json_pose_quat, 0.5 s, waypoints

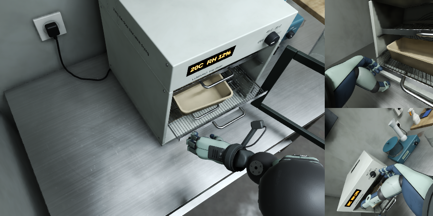R 427 -246 414, 62 78 3, 72 -56 -41, 81, tips 13 -10 103, 18 89 104, 3 90 105, -11 90 102. L 504 0 144, 57 -37 -73, -55 -84 0, 34, tips 13 -15 104, 17 -60 105, 3 -63 106, -11 -64 102. Camera 315 295 787, 43 -32 -85, -52 -85 6
{"right": {"position": [0.427, -0.246, 0.414], "rotation": [0.441, -0.678, -0.163, -0.565], "gripper": 0.081, "thumb": [0.013, -0.010, 0.103], "index": [0.018, 0.089, 0.104], "middle": [0.003, 0.090, 0.105], "ring": [-0.011, 0.090, 0.102]}, "left": {"position": [0.504, 0.000, 0.144], "rotation": [0.102, 0.892, -0.266, 0.351], "gripper": 0.034, "thumb": [0.013, -0.015, 0.104], "index": [0.017, -0.060, 0.105], "middle": [0.003, -0.063, 0.106], "ring": [-0.011, -0.064, 0.102]}}

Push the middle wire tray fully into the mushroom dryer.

{"right": {"position": [0.428, -0.245, 0.414], "rotation": [0.441, -0.679, -0.164, -0.564]}, "left": {"position": [0.588, 0.001, 0.142], "rotation": [0.105, 0.868, -0.198, 0.443], "gripper": 0.038, "thumb": [0.013, -0.014, 0.104], "index": [0.018, -0.069, 0.106], "middle": [0.003, -0.064, 0.106]}}
